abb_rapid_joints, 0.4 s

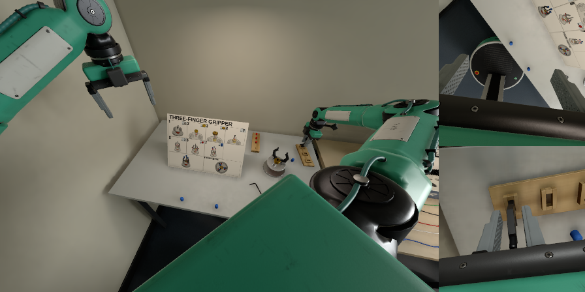R joints 70 90 -108 62 110 -57 -86, 340 -842 57, 0 1 -100, -78 62 0, 26. L joints 96 6 -66 79 91 -115 75, 579 -51 469, 0 0 -100, 0 -100 0, 110. Torso joints 715. Base. Camera 121 -49 705, 56 -38 -73, -57 -82 0
T_ROB_R: MoveAbsJ [70.3,90.2,-107.8,62.3,110.2,-57.2,-85.7], vmax, fine, tool0;
T_ROB_R: g_MoveTo 26.4;
T_ROB_L: MoveAbsJ [95.6,5.6,-66.0,78.9,91.0,-115.1,74.7], vmax, fine, tool0;
T_ROB_L: g_MoveTo 110.0;
Set_torso [714.8];
Set_base [0.0,0.0,0.0];

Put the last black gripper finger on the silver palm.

T_ROB_R: MoveAbsJ [69.0,89.3,-108.5,61.5,111.6,-55.6,-86.3], vmax, fine, tool0;
